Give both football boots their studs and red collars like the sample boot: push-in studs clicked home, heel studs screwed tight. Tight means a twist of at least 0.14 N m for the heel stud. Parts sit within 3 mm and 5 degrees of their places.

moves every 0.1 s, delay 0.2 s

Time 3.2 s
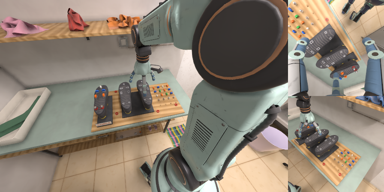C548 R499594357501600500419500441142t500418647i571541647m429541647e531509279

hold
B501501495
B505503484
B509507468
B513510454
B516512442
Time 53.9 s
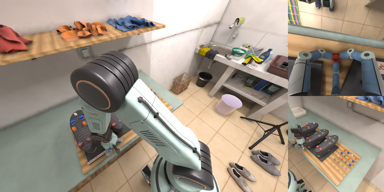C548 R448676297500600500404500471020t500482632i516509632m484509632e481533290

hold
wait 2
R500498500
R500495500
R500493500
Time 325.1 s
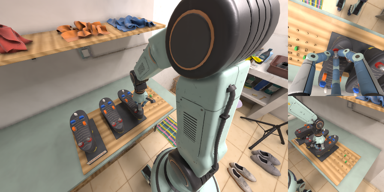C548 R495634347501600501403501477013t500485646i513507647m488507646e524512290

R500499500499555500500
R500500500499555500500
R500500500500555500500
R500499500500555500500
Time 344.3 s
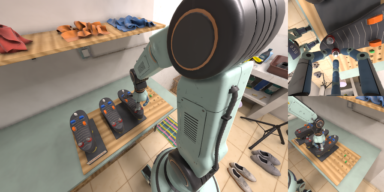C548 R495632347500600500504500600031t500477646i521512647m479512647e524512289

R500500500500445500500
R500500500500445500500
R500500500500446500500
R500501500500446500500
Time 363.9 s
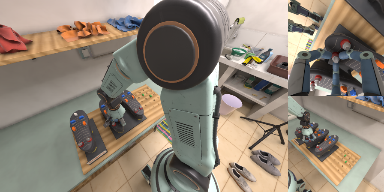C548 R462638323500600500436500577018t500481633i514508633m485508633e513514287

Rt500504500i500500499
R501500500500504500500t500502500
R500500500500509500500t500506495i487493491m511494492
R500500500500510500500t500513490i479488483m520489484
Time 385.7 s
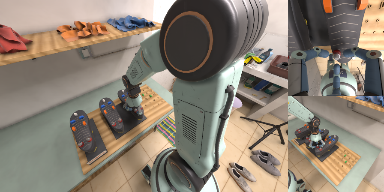C548 R486634340500600500600500505043t500471633i526514632m475515632e523512287

R500500501500458500500
R501502500500451500500
R501502500500450500500
R500502500500453500500
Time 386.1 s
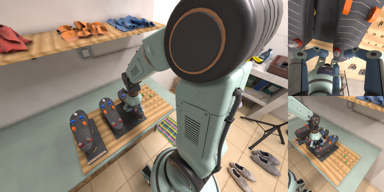C548 R486632340500600500585500553042t500471633i525515632m475515632e523511287

R500502500500464500500
R500501500500477500500
R500500500500488500500
hold
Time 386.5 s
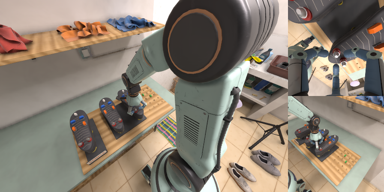C548 R486633340500600500539500592042t500471633i525515632m475515632e523512288

hold
hold
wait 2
R500505500t500506500i496497500m504497500
R499509500
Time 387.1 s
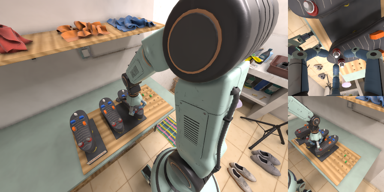C548 R486633340500600500533500595042t500471633i525515632m475515632e523512288

R499510500i496498500m504498500
R500509500t500503500i496498500m504498500
R500506500t500502500i496498500m504498500
R500503500t500503500i496498500m504498500
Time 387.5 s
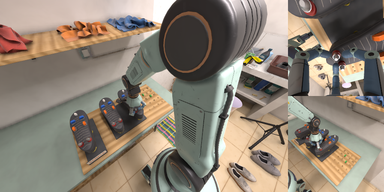C548 R486637340500600500533500595032t500477633i521512632m479512632e521513290

Rt500503500i496498500m504498500
Rt500504500i496498500m504498500
Rt500504500i496497500m504497500
Rt500504500i496497500m504497500
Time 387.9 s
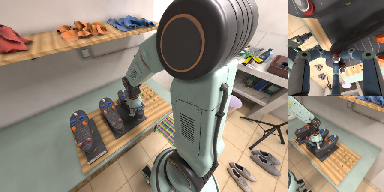C548 R486638340500600500533500595023t500480633i517510632m483510632e520513290

Rt500504500i496497500m500499500
R500500500t500504500i499500500m499500500
R500500500500504500500t500502500i500501500
R500500500500509500500t500507495i489494492m513493492
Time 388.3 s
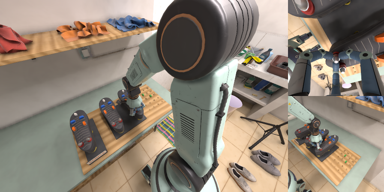C548 R486638340500600500533500595016t500485633i514507633m485508633e520513290

R500500500500510500500t500513489i481489483m521488483
R500500500500510500500t500514489i479488482m521488482
R500500500500511500500t500513490i480489483m520489483
R500500500500511500500
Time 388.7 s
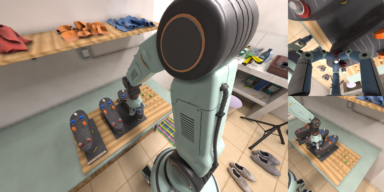C548 R486638340500600500544500590013t500487632i513507632m487508632e520513290

R500500500500510500500t500515488i477489480m521487481
R500500500500510500500t500517486i474488477m523485478
R499500500500511500500t500519484i472487473m525484474
R499500500500511500500
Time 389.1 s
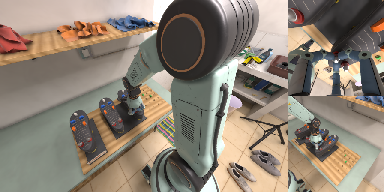C548 R486638340500600500557500582013t500486632i514506632m488509632e521513290

R499500500500508500500i471488473m524483474
R499500500500505500500m524482474
R500500500499504500500
R500500500499504500500
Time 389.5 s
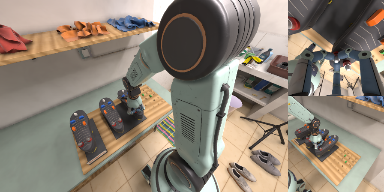C548 R486638340500600500567500574014t500487632i515505632m488510632e521513290

R500500500500504500500
R500500500500505500500i470490473m523481474
R500500500500507500500
R500500500500509500500
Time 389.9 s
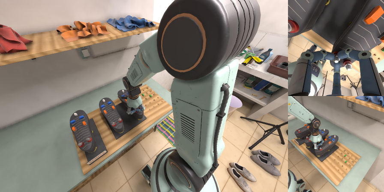C548 R486638340500600500571500570014t500487632i515504632m488510632e521513290

R500500500500511500500
R500500500499511500500i469492472m522479473
R500500500499511500500
R500500500500511499500
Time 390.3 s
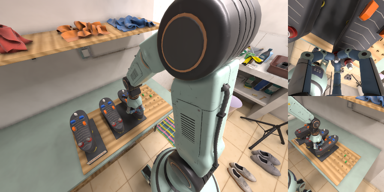C548 R486638340500600500580500560014t500487632i515504632m489511632e521513290

R500500499500511499500
R500500499500510500500i469494472m521477473
R500500500500508500500
R500500499500506500500
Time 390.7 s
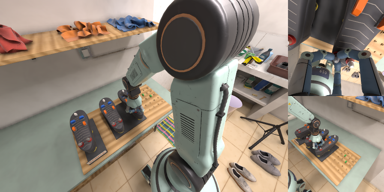C548 R486638340500600500589500546013t500487632i515503632m489512632e521513290

R500500499500504500500i468495472m521476473
R500500499500504500500
R500500499500504500500
R500500499499504500500
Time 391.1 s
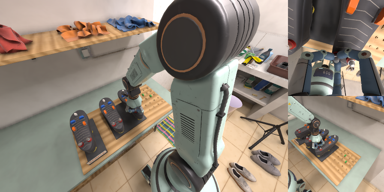C548 R486638340500600500592500540013t500487632i515504632m489512632e521513290

R500500499499505500500t501518485i468495472m520475472
R500500499500505500500
R500500499500504500500
R500500499500504500500
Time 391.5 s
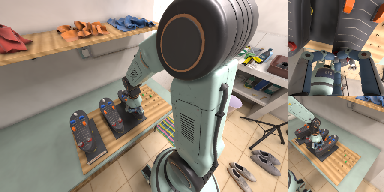C548 R486638340500600500594500534013t500487632i514505632m489511632e520513290

R500500499500505500500
R500500499500505500500
R500500500500499500500
hold
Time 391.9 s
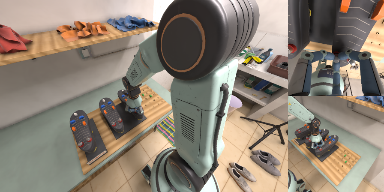C548 R486638340500600500596500529013t500487632i513507632m488509632e521513290

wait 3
Rt501515488i475491478m520481478
R500499499t500506496i489497494m509492494
R500498499t500499500i501500500m499500500
R500498499500501500500t500497500i502502500m497501500
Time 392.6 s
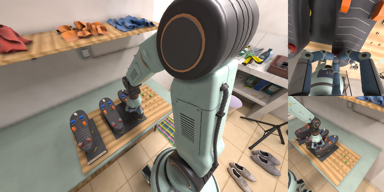C548 R486638341500600500595500532013t500487632i512508632m487508633e521513290

R500497500t500495500i504503500m495503500
R500495500t500484500i513507499m487507499
R500490500t500487501i512506500m490506500
R501486501i509504500m493503500
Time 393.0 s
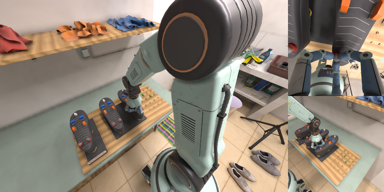C548 R486637340500600500595500531020t500482632i515510633m484510633e521512289

R507487505500502500500t500498500i503501500
R514491510500505500500
R517498514500506500500
R518503514500506500500
